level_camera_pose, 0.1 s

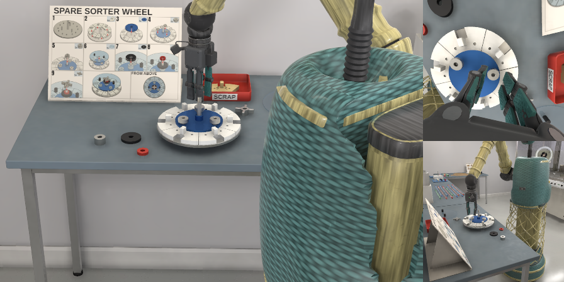R -20 846 1871, 1 100 0, 49 -1 87, 35. Base. Camera 958, 1 47 88, 100 -2 0
R495712718501600500549499587035 B500500500

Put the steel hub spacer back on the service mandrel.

R492701717501600500526500597035
